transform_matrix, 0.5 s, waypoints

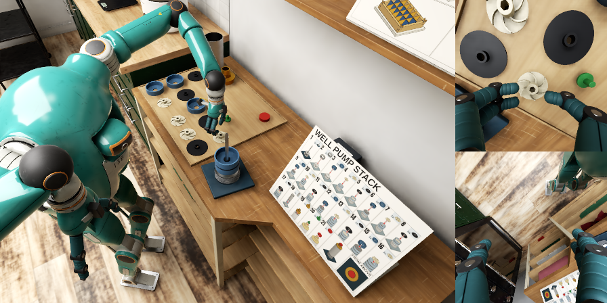R 254 -360 1135, 0 -1 -100, 0 100 -1, 126, tips 0 -75 146, 12 74 147, -12 74 147. L 421 269 859, 1 -1 -100, 36 93 0, 35, tips 0 28 130, 12 -25 130, -12 -25 130. Base. Camera 558 -613 1730, -7 66 -75, 99 10 -1
right matrix: -1.000 0.003 0.001 0.254 0.003 1.000 -0.006 -0.360 -0.001 -0.006 -1.000 1.135; gripper: 0.126; thumb: 0.000 -0.075 0.146; index: 0.012 0.074 0.147; middle: -0.012 0.074 0.147
left matrix: -0.932 0.363 0.007 0.421 0.363 0.932 -0.007 0.269 -0.009 -0.004 -1.000 0.859; gripper: 0.035; thumb: 0.000 0.028 0.130; index: 0.012 -0.025 0.130; middle: -0.012 -0.025 0.130
base: 0.000 0.000 0.000

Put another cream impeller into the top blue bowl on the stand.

left matrix: -0.932 0.363 0.008 0.422 0.363 0.932 -0.007 0.268 -0.010 -0.004 -1.000 0.856; thumb: 0.000 0.027 0.129; index: 0.012 -0.026 0.130; middle: -0.012 -0.026 0.130
